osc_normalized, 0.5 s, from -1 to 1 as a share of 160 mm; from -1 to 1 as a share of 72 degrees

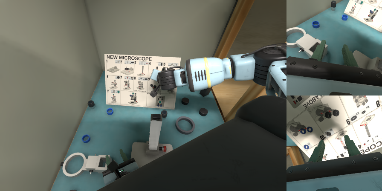R 596 -362 190, 74 -33 -59, 58 76 30, 53. L 342 -15 99, 88 4 -48, 0 -100 -8, 46. Base. Head -26 47. Camera 128 -35 646, 61 -30 -73, -44 -90 0

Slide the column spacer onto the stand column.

[-0.043, -0.096, 0.029, 0.171, -0.063, -0.212, 0.03, 0.000, 0.000, 0.000, 0.000, 0.000, 0.000, 0.17, 0.000, 0.000, 0.000, 0.000, 0.000]
